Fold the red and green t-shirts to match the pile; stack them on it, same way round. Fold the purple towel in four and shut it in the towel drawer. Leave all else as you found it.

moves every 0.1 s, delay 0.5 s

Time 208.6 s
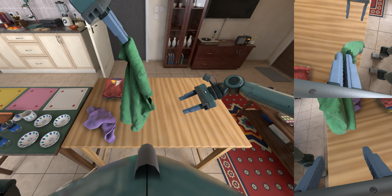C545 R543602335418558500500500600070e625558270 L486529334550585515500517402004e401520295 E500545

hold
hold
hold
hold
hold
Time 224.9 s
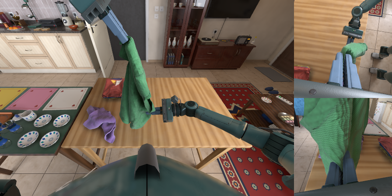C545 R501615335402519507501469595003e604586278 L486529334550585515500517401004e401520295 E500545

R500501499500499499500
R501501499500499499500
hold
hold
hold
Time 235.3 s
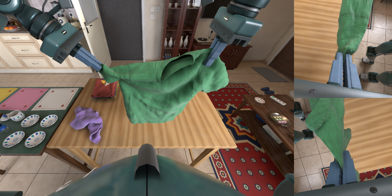C545 R549545329483598509499491600002e614516281 L463549329564576507500509400004e379538278 E500545

hold
hold
hold
hold
hold
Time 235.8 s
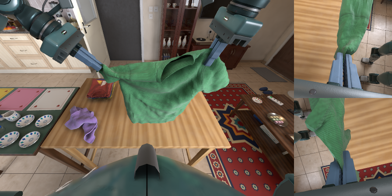C545 R549545329483598509499491600002e614516281 L463549329564576507500509400004e380538278 E500545

hold
hold
hold
R500502489501500500500 L500502489501500500500
R500503477502500500500 L501505477502500500500
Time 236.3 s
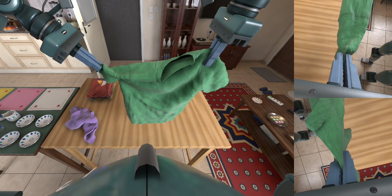C545 R549545329483598509499491600002e614516281 L463549329564576507500509400004e380538278 E500545

R500503471502500500500 L501506471503500500500
R500503471502500500500 L501505471502500500500
R500505472502500500500 L500506473502500500500
R500506472502500501500 L500507473502500500500
R500509473 L501511473502500500500
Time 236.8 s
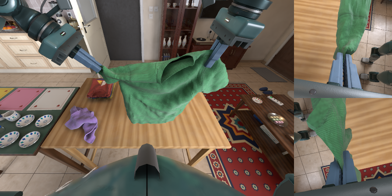C545 R549546325483598510499490599002e616516278 L464550325564576508500510401004e378539274 E500545

R501514473502500500500e510505485 L501516473502500500500
R501518474e510505484 L500519474502501500500
R500519475502500500500 L499520475502501500500
R500521484500500500500 L500522484500500500500
R500524494498500500500 L500525494498500500500
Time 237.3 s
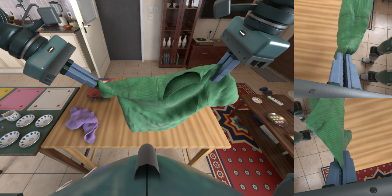C545 R549548310482597514500485599002e622519272 L464554310564576511501514401004e372540263 E500545

R500527500496500500500 L500527501497500500500
R500527501496500500500 L500528502497500500500
R500525500497500500500 L499527500497500501500
R500525500497500500500 L499527500497500501500
R500526500497500500500 L500527500497500500500
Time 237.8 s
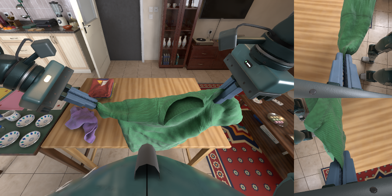C544 R549558301483597517500483599002e626522266 L464563301565575513500516401004e369541254 E500545

R500526501497500500500 L500526501
R500525505498500500500e500506503 L500525504498500501500
R500524508497500500500e499505505 L499524508497499502500
R500523510497500500500e497506507 L500523510497499503500e504504513
R500523511497500500500e497508508 L500523510497500503500
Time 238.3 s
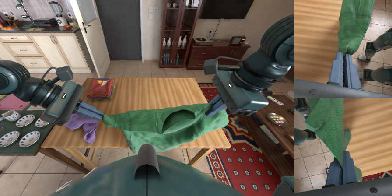C545 R549573300483598510500490600002e627528267 L464579300564576507500510400004e368544252 E500545

R500523511497500500500e497506508 L500522509497500503500
R500523511 L499523508497500502500
R500523510498500500500 L499523509497500502500
R500522511497500500500 L500522510497500502500
R500522514 L500521513498499503500
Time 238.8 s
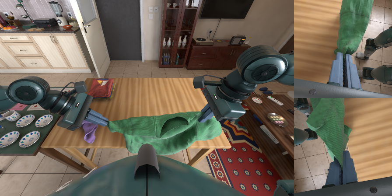C545 R549585304483598505500495600002e627531269 L464591304562578505500506400004e369547255 E500545

R500521517499500499500 L500520515
R499520518500500498500 L500519516500500502500
R499520519 L499520516501500502500
R500521519501500498500 L500520516500500502500
R500521519500500498500 L500520516500500502500
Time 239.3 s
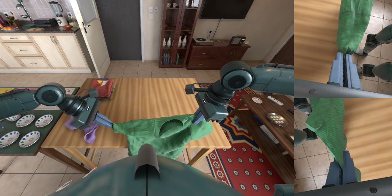C545 R549599311483599500500500600002e624536275 L464604309558581500500500400004e373552263 E500545

R500520520500500498500 L500519517500500502500
R500521519500500498500 L500519517500499502500
R500521519501500498500e488505513 L500519517500500502500
R500520519501500498500 L500519517501500502500
R500519522 L500518519501500502500
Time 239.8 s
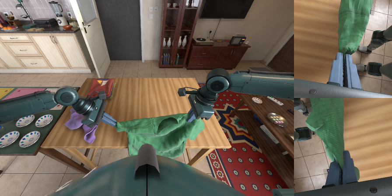C545 R549610320486599500500500600002e619540282 L464615318556583500500500400004e377557270 E500545

R500519525500501498500 L500517522500499502500e512505515
R500519527 L500517524500500503500
R499519526500500498500 L499516525500500503500
R499518527 L499516524500500503500
R499518527501500498500 L500516524
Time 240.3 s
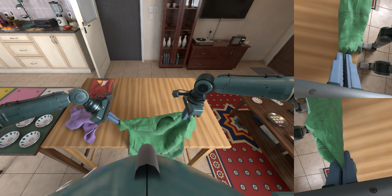C545 R549620330490599500500500600002e614542288 L464624326553585500500500400004e381561275 E500545

R500518527501500498500 L500517524500500502500
R500519527500500498500 L500517524500500503500
R500517527500500498500e476508513 L500515525500499503500
R500515526501500497500 L500513525501499503500
R500513527501500496500 L500512525501500504500
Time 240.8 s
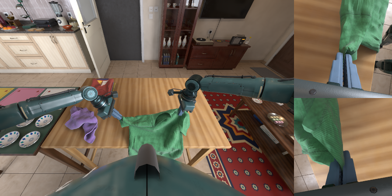C545 R548630344492600499500501600002e605548295 L464633339549587500500500400004e388565283 E500545

R500513525500500496500 L500511523500500504500
R500508516 L500507515
hold
R500500500501500500500
hold
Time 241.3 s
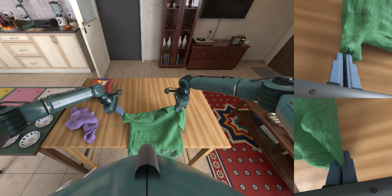C545 R549640359498600500500500600002e590555303 L464642353544590500500500400004e401569292 E500545

hold
hold
L500500500
hold
hold
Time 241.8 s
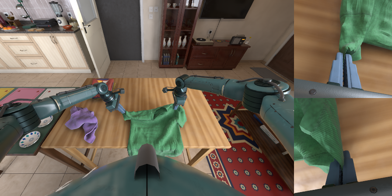C545 R548642363500600500500500600002e585557305 L464643357542591500500500400004e405570295 E500545

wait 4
R500500499 L499500499 B501500500
R499500497 L499500497 B503499500
R499500495 L498500496 B505499500
R499500494 L498501494 B506498500
R498500493 L498501493 B507498500
R497500492 L497500491 B509497500
R497500490 L497500490e491495496 B510497500
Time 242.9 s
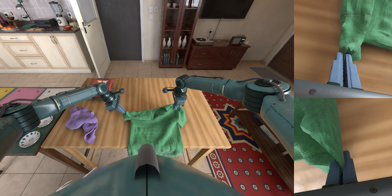C545 R548642363500600500500500600002e586557305 L464643356542591500500500400004e405570295 E500545

R497500489 L496501490 B511496500
R496500488 L496500489 B512496500
R495500487 L496499487 B514496500
R495500486 L495500486 B514495500
R496500485 L495501485 B515495500
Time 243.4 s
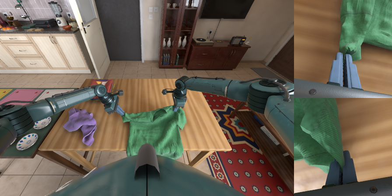C545 R547642358500600500500500600002e589556304 L463644352542591500500500400004e401569292 E500545

R496500485e506494498 L496500484 B515495500
R495500484 L495500485 B516495500
R495500484 L494500485 B516495500
R495501483 L495500484 B516495500
R495500484 L495500484 B516495500
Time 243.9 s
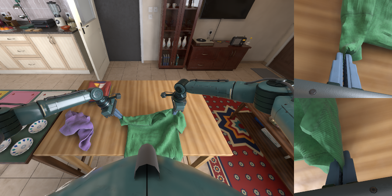C545 R545642351500600500500500600002e592555302 L460644345542591500500500400004e395568288 E500545

R495500484 L495500485 B516495500
R496500485 L495500485 B516495501
R495500485 L495500485 B515495501
R495500485 L495500486 B515495500
R496500486 L496500487 B514495499
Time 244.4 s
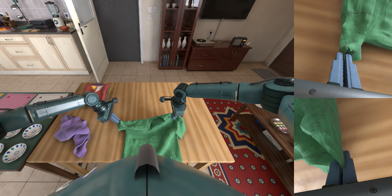C545 R542642344500600500500500600002e594553300 L458643338542591500500500400004e390567283 E500545

R496500488 L497500488 B513496500
R497500488 L496500488 B512496500
R497500489 L496500489500501500500 B511497500
R497500490 L497500490 B510497500
R497500492 L498500492 B508497500
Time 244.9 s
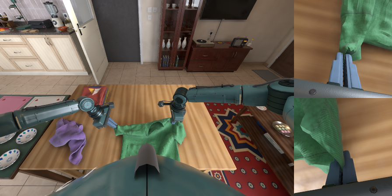C545 R540642335500600500500500600002e597553300 L455643329543591500500500400004e384566277 E500545

R498500493 L497500494 B507498500
R499500494 L498500495 B506498500
R499500496 L499500496 B504499500
R499501498 B502499500
L499500498
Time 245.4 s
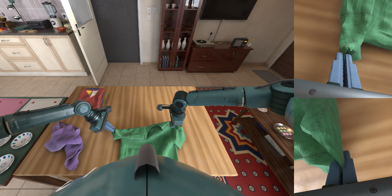C545 R538642330500600500500500600002e598553299 L453643324542591500499500400004e382565274 E500545

hold
hold
hold
R500500500
hold
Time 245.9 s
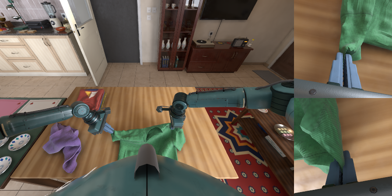C545 R537642328500600500500500600002e598553299 L453643322542591500499500400004e381565273 E500545

L500499500
R500499500e501502500 Le499502499
Re502503500 Le498505499
Re503505499 Le497506499
Re503506499 Le497507499
Re503506499 Le497508498
Re504508499 L500499500e497510498
Re504509499 Le496511498
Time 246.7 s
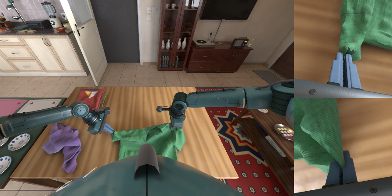C545 R537641328500600500500500600002e598553299 L452642322542591500499500400004e380564272 E500545

Re504510499 Le496513498
Re504510498 Le497514498
Re504510498 Le497513498
Re504511498 Le497513498
Re503511498 Le497513498
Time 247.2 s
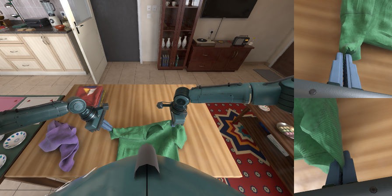C545 R537632328500600500500500600002e600548299 L452633322542591500500500400004e379561271 E500545

R501500499e503510498 L500500499e498513498
Re502509499 Le498512499
Re502510499 Le498513499
Re502511499 Le498514499
R500500500e502511499 Le498514499
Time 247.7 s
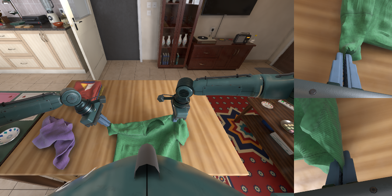C545 R537621328500600500500500600002e602543298 L452622322542591500500500400004e377557270 E500545

Re501511499 Le499514500
R500501500e501509499 Le499511500
Re500506499 L500501500e499508500
Le500505501
hold
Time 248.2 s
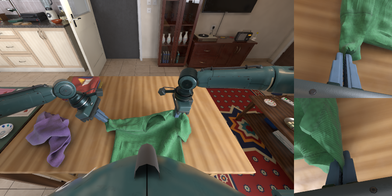C545 R537611328500600500500500600002e604538297 L452612322542591500500500400004e376553270 E500545

hold
hold
hold
hold
hold
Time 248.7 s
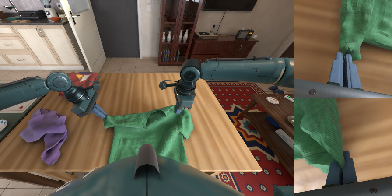C545 R537605328500600500500500600002e604535296 L452606322543591500500500400004e375551270 E500545

hold
R500501501494500498500 L500501501494500500500
R500501502488499496500 L499502502488500500500
R500500503485499495500 L499502503485500500500
R501500502485499495500 L499501503485500500500
R501499502485499495500 L499500503485500500500
R501500502485499495500 L498501503485500500500
R500499503486499495500 L498502503485500500500
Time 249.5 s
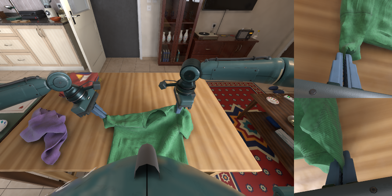C544 R537605328502600495500505600002e601535298 L452606322543590495500494400004e377552273 E500545

R500500503486499495500 L499502502486500500500
R500502504487498496500 L500503503487500500500
R500505505489498497500 L500505505488500500500
R500506506490499498500 L500506506489500501500
R501506506490499498500 L500506506490500501500
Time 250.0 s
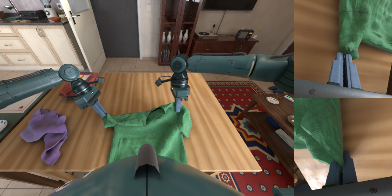C545 R538605329511594467500533594002e590538304 L451607324543585470500467405004e384554281 E500545

R501506506489499498500 L500505506490500500500
R500507506490498497500 L500505506490500500500
R500507506490498497500e469508506 L500505506489500500500
R500506506490499498500e469507504 L500506505490500500500
R500507508494501500500e476507502 L500507506494500500500
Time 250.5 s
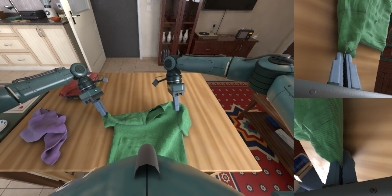C545 R538606332516584448500553585002e579543309 L451609326542577452500447415004e391557289 E500545

R500509508498502502500 L500507507498500500500
R500511508500503504500 L500507507
R500511508500503504500 L500508507
R500511509500503503500 L500508507
R500510508500503503500 L500507506
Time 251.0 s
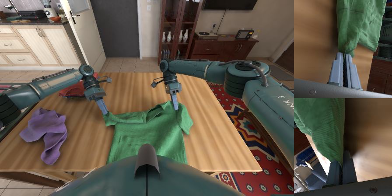C545 R538609335520572434500568574002e564548311 L451611329543567439500433426004e400560295 E500545

R500506504 L500504504
R500502501
hold
hold
hold
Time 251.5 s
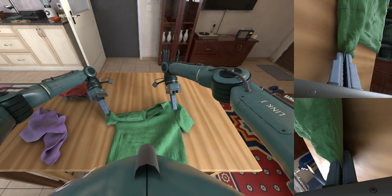C545 R538615339512572432500568573002e559553310 L451615333542566438500432427004e405562298 E500545

hold
hold
hold
hold
hold
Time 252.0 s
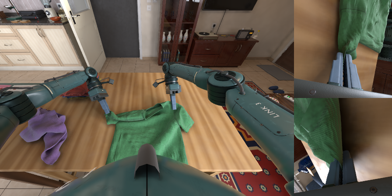C545 R538616340511573432500568573002e558554310 L451616334542567439500432427004e405562298 E500545

hold
hold
hold
hold
hold
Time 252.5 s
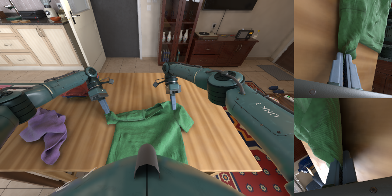C545 R538616340511573432500568573002e558554310 L451616334542567439500432427004e405562298 E500545

hold
R500501506504500501500 L499501506503501501500
R500502511507501501500 L499502512507502503500
R500501514509501501500 L500502515509503504500
R500502513509501501500 L500502514509503504500
R500502514509501502500 L500501514508502503500
R500502514509501502500 L500501514509502503500
R499501514510500501500 L499502514509502504500e502492503
R500501513510500501500 L499502514509502504500e502492503
R500501514509501502500 L499501515509502503500e502493503
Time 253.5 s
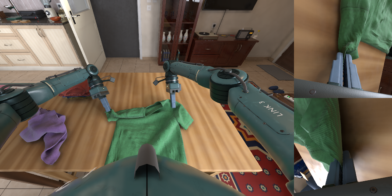C545 R538617345509580441500559581002e561552311 L451617339537575445500441419004e407560300 E500545

R500502514509501502500 L500502514509502503500
R500501514510501502500 L500501515510501504500
R500501514510501502500 L500500515510501504500
R500501514510501503500 L499500515510501503500
R500501515510501503500e508493500 L499502514510501503500
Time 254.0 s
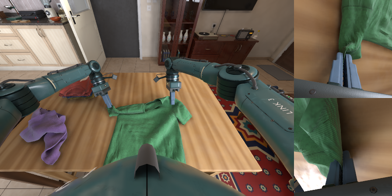C545 R538618351507588454499546589002e564549311 L451618346531584455500453412004e408557301 E500545

R500500515509501502500e505493500 L499501515510501504500
R500501513509501502500 L499501514509501504500
R500502508506500501500 L500501509505501502500
hold
L500500500501500500500
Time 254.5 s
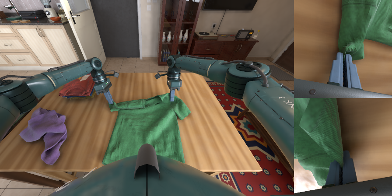C545 R538619360501596471500529596002e570547310 L451619354524593472500471404004e408555302 E500545

hold
hold
hold
hold
L500500500500500500528
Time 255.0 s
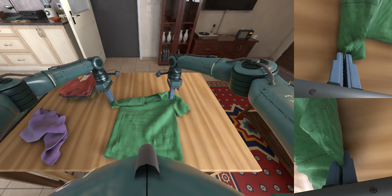C545 R538619363500598480500520598002e572545310 L450618358521596480500479402004e408554302 E500545

hold
hold
hold
hold
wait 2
L500499500
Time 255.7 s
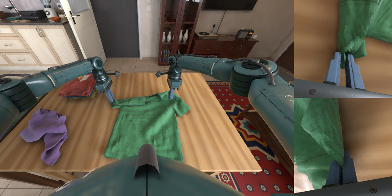C545 R538619363500598480500520598002e571545310 L450618358521596480500479402020e408554302 E500545

L498495500
L497491501
L496489501
L497489501
L499488499502500501500
L502487497504500502500
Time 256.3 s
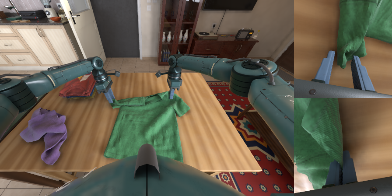C545 R538619363500598480500520598002e571545310 L450618358521596480500479402032e408554302 E500545

L503486496505500503500
L503486496505501503500
L503486496505501503500
L502488496505500503500
L501492498503500502500
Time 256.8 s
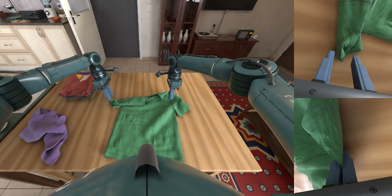C545 R538619363500598480500520598002e571545310 L449612358520596482500481402032e406551301 E500545

hold
L500500500500500500500
hold
hold
L511501496503500501475
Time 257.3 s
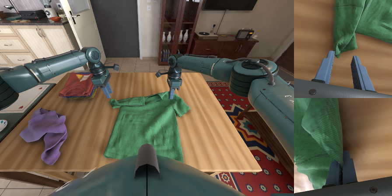C545 R538619363500598480500520598002e571545310 L451605356514599491500491400032e401547299 E500545

L522502492506500503500e501497501
L528502490507500504500e504496503
L527501490507500503500e504496503
L527502490506500503500
L527502490506500503500
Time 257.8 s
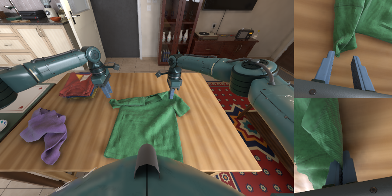C545 R538619363500598480500520598002e571545310 L451605356514599491500491400032e401547299 E500545

L527502491507500503500
L527502490507500503500
L527502490507500503500
L527502490507500503500
L527501490507499503500
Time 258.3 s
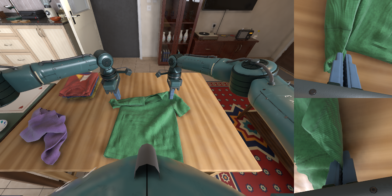C545 R538619363500598480500520598002e571545310 L466606350507600504500504400003e404546301 E500545

L526502490506499503500e517497508
L520508494506500502500e514501506
L514515497507500500500e508505503
L510518498507500500500
L509517498507500500500
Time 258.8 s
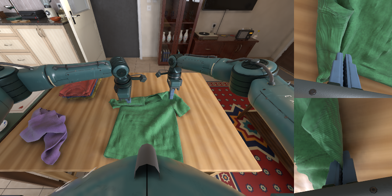C545 R538619363500598480500520598002e571545310 L479607346502599517500517401003e410546304 E500545

L506510499
hold
hold
hold
L500505500495501500500
